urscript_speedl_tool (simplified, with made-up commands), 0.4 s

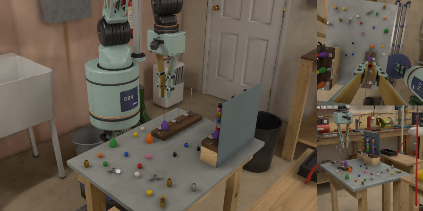R 29 492 1154, 0 100 0, -73 0 69, 15. Camera 682, 0 43 90, 100 -1 0

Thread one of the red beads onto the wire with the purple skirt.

speedl(in_tool([-0.001, -0.002, 0.022, 0.00, 0.00, 0.00]), a=5)
rq_move(240)
